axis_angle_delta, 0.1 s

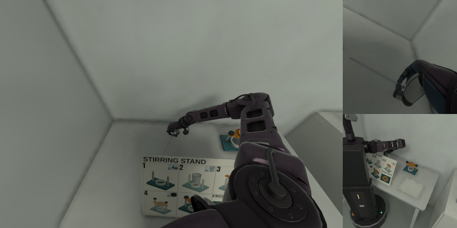R 460 -245 60, -11 14 -98, 81 58 0, 0, tips 15 31 91, 16 44 91, 5 38 54, -8 35 48, -18 35 44. Base. Head -30 46. Camera 122 -43 662, 60 -35 -72, -50 -87 0

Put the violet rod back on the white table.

position: 0.0 0.0 0.0; rotation: 0.29 -0.94 0.17 0.2; thumb: 0.1 0.4 -0.2; index: 0.1 -0.5 -0.3; middle: 0.0 0.0 0.0; ring: 0.0 0.0 0.0; little: 0.0 0.0 0.0
base: 0.0 0.0 0.0
